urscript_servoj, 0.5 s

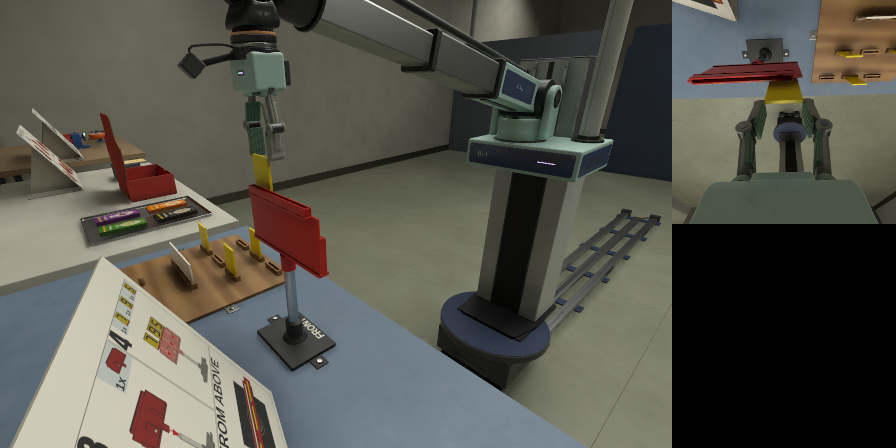R joints -3 102 270 272 0 -102 2, 1028 45 320, 0 0 -100, 1 -100 0, 47. Torso joints 658. Camera 1286 540 419, -57 -72 -39, -78 63 -3
servoj([-0.0452, 1.7785, 0.270, 0.272, 0.0019, -1.7828, 0.0368])
rq_move(131)
set_torso([0.658])

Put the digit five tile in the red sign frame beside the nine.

servoj([-0.0448, 1.7393, 0.269, 0.271, 0.0017, -1.7441, 0.0362])
rq_move(156)
